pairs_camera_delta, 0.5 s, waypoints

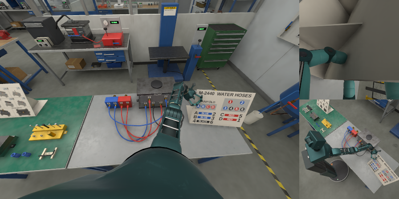R 388 25 781, 79 59 17, -8 38 -92, 0, tips 0 -12 136, 6 3 136, -6 3 137. Base. Camera 800, 0 -63 -78

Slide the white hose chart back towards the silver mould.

position x=-31 y=+31 z=-25 rotation rx=+0.4 ry=-4.4 rz=-6.1 grip=+13 thumb thumb_x=+0 thumb_y=+18 thumb_z=-14 index index_x=-22 index_y=-13 index_z=-24 middle middle_x=+23 middle_y=-13 middle_z=-25 | base forward=+0 left=+0 turn_left=+0.0
